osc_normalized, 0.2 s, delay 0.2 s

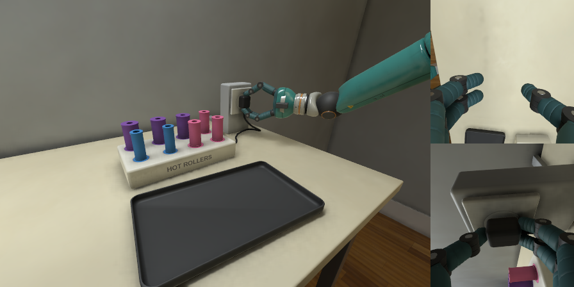R 639 -472 917, 88 46 -5, -5 -1 -100, 33, tips 0 -24 144, 12 26 146, -12 27 146. L 454 269 1020, 0 -2 -100, 100 0 0, 46, tips 0 32 146, 12 -31 147, -12 -31 147. Base. Head -33 24. Camera 184 -50 1037, 77 -50 -41, -55 -84 0

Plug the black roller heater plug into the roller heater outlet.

[0.000, 0.000, 0.000, 0.000, 0.000, 0.000, 0.15, 0.000, -0.016, 0.004, 0.000, 0.010, 0.004, 0.000, 0.017, 0.004, 0.000, 0.000, 0.000, 0.000, 0.000, 0.000, 0.27, 0.000, 0.000, 0.000, 0.000, 0.000, 0.000, 0.000, 0.000, 0.000, 0.000, 0.000, 0.000, 0.000, 0.000]
